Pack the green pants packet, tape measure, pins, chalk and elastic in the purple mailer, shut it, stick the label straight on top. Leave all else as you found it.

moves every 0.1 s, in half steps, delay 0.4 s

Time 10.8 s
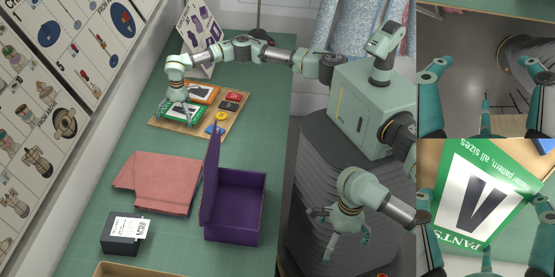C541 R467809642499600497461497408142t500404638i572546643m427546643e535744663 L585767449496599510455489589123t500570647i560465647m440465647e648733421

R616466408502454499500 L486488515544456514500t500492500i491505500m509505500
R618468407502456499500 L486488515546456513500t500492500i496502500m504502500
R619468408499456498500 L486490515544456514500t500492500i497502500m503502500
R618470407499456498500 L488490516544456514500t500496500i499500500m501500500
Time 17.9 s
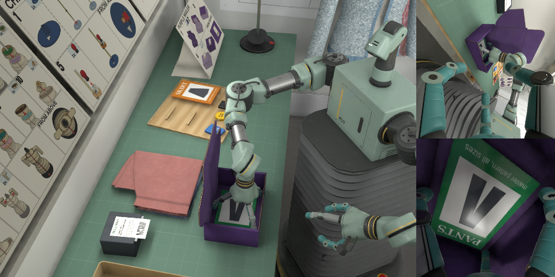C541 R526815515498600500598502480142t500402636i585549636m415549636e525744584 L575760459436553556430431485080t500548647i541476647m459476647e683733427

R503464503
hold
hold
hold
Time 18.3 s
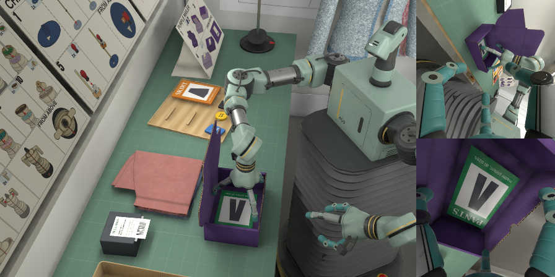C541 R526796515498600500598502480142t500402636i585549636m415549636e525731585 L575760459436553556430430485080t500548647i541476647m459476647e683733427

hold
R511492533500502500500t500507506i492495507m509495507
R520488568500504500500t500510508i489493509m512493509
R527482607500506500500t500511508i488493509m512493509
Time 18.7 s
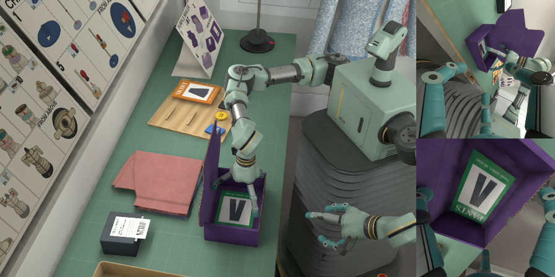C541 R526792515498600500598502480142t500402636i585549636m415549636e525728585 L575760459436553556430431485080t500548647i541476647m459476647e683733427

R533480628499508498500t500512506i487492506m512493506
R535480640499508498500t500510504i487493503m512493503
R535484643500508497500t500508502i489494501m511494501
R529490642502506499500t500506501i490494500m510494500
R523496645502506499500t500505499i491495499m509495499
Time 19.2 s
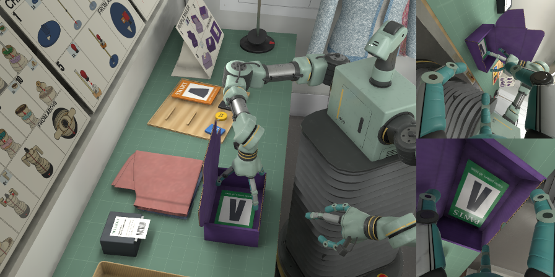C541 R528791523498600500598502478142t500411643i576544644m424544644e523728593 L575760459436553556430431485080t500548647i541476647m459476647e683733427

R513502645502506499500t500507499i491495499m509494499
R506506646502508499500t500509500i490494500m509494500
R496510647502508499500t500510500i489494500m511494500
R489514645502508499500t500510500i489494500m511494500
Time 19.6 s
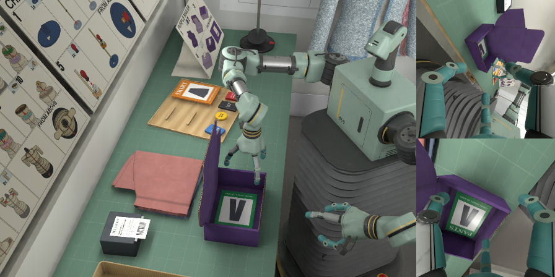C541 R533788545499600500597501474130t500423647i561535647m439536647e521727615 L575760460436553556430430485080t500548647i541476647m459476647e683733427

R484516645502508499500t500509500i490494500m511494500
R477518643500508500500t500509500i491495500m509494500
R472518641500508500500t500509500i496497500m504497500
R468518642500508500500t500510500i496498500m504498500
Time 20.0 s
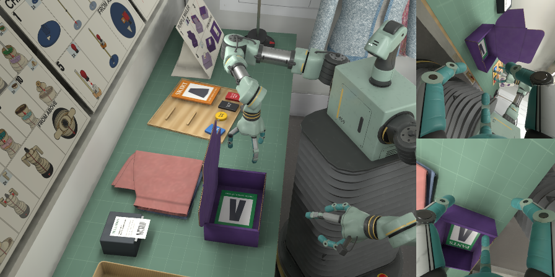C541 R534789569499600500595501470105t500433647i549529647m450529647e524728638 L575760460436553556430430485080t500548647i541476647m459476647e683733427

R466518639500508500500t500510500m502499500
R463518639502508499500t500510500
R460518639502508499500t500502499i495497499m506497499
R457518639t500502500i500499500m501500500 L501498502
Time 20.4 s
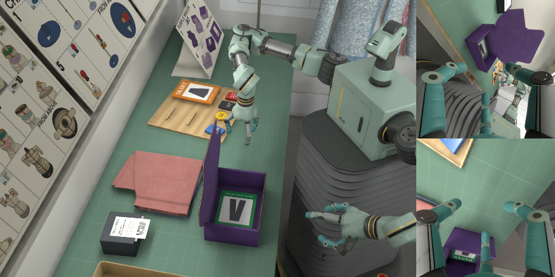C541 R530792592499600500594501466081t500445647i539523646m461522647e535730662 L575760460436553556430430485080t500548647i541476647m459476647e683733427

R454518639501508502500t500503500i497498500m503498500
R454518636501508502500t500503500i502501500m498501500
R458522630501508502500m498501500
R463530618500508500500i502501500
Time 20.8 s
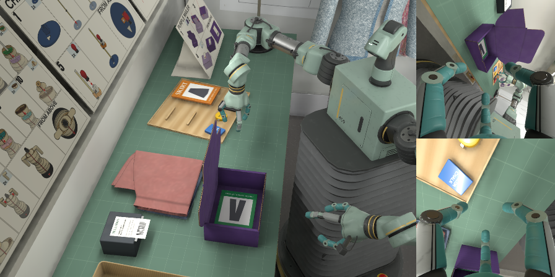C541 R524796614500600500592500462070t500456647i536521646m464521646e549733680 L575760460436553556430430485080t500548647i541476647m459476647e683733427

R472542589
R482550556
R493542528
R496526511501500502500
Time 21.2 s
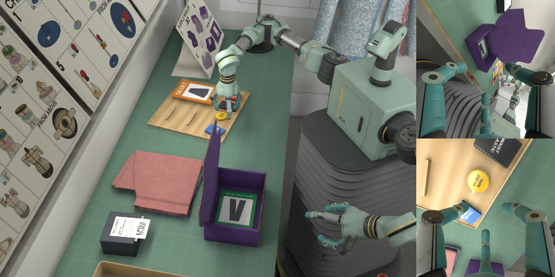C541 R516799636500600500591500458067t500458646i536521646m464521646e561736690 L575760460436553556430430485080t500548647i541476647m459476647e683733427

hold
hold
hold
hold
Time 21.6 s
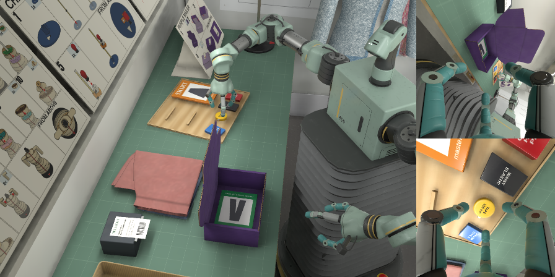C541 R512806648500600499590499456069t500458646i537521646m463521646e566738692 L575760460436553555430431485080t500548647i541476647m459476647e683733427

hold
R502498499
R503498497
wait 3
R500512494
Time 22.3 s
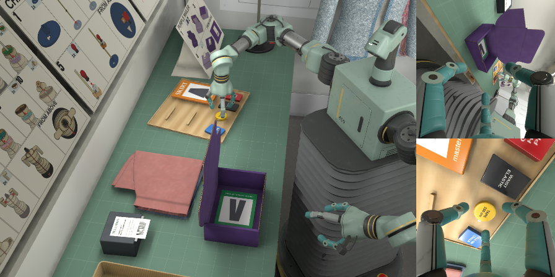C541 R512808648500600500590500456069t500458646i537521646m463521646e566738692 L575760460436553556430431485080t500548647i541476647m459476647e683733427

R501526492
R501536492
R502534496
R503526500
R503516500
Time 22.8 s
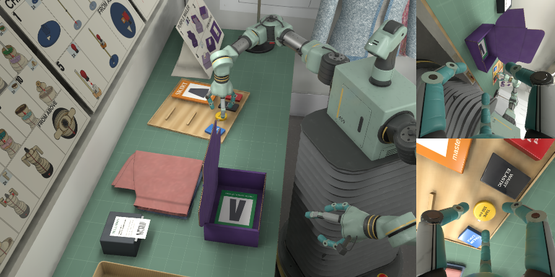C541 R512808648500600500590500456069t500458646i537521646m463521646e565738692 L575760460436553556430431485080t500548647i541476647m459476647e683733427

hold
hold
hold
hold
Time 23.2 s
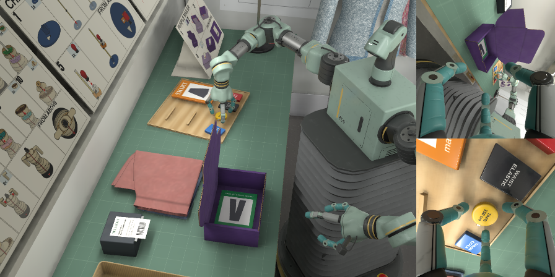C541 R512814647500600500590500456069t500458646i537521646m463521646e564739691 L575760460436553555430431485080t500548647i541476647m459476647e683733427

Rt500508500i493496500m507496500
Rt500512500i490494500m510494500
R501498502t500512500i490494500m510494500
Rt500511500i490494500m510494500
Rt500502499i497499499m503499499
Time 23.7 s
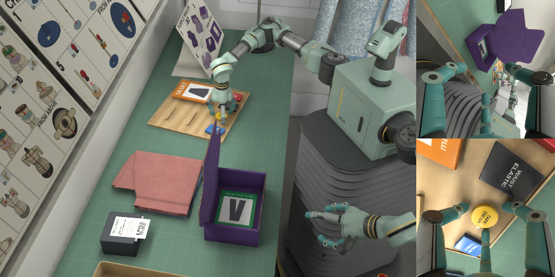C541 R512815647500600500590500456069t500458646i537521646m463521646e564740691 L575760460436553556430431485080t500548647i541476647m459476647e683733427

Rt500504498i493496497m507496497
Rt500507496i489494495m511494495
Rt500508497i490494496m510494496
hold
Rt500507498
